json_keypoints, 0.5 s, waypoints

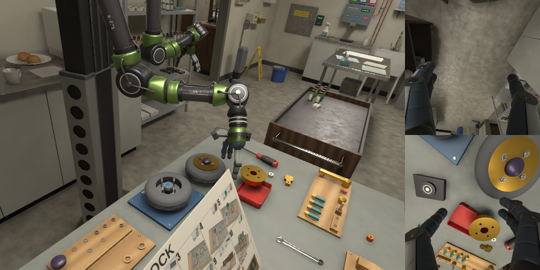R 558 -237 117, 0 -1 -100, -38 93 -1, 95, tips 0 -56 146, 12 57 147, -12 55 147. L 166 550 194, 4 13 -99, -98 17 -1, 126, tips 0 75 145, 12 -74 147, -12 -74 147. Base. Camera 566 -984 648, -14 85 -50, 97 23 12
{"right": {"points": [557.9, -235.6, 236.8, 579.4, -289.9, 117.3, 536.1, -183.4, 116.4], "thumb": [0.0, -56.1, 145.8], "index": [11.5, 56.5, 146.9], "middle": [-11.5, 55.5, 146.6]}, "left": {"points": [162.0, 533.7, 312.4, 94.4, 562.3, 192.6, 238.3, 537.2, 194.4], "thumb": [0.0, 75.2, 145.4], "index": [11.5, -74.1, 146.5], "middle": [-11.5, -74.1, 146.5]}, "base": [0.0, 0.0, 0.000]}

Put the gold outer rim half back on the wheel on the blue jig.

{"right": {"points": [645.2, -173.5, 228.0, 681.7, -219.8, 108.0, 609.4, -126.7, 108.0], "thumb": [0.0, -57.8, 145.9], "index": [11.5, 57.1, 146.7], "middle": [-11.5, 56.9, 146.8]}, "left": {"points": [162.2, 534.0, 312.2, 94.6, 562.6, 192.4, 238.5, 537.4, 194.3]}, "base": [-0.1, 0.2, 0.000]}
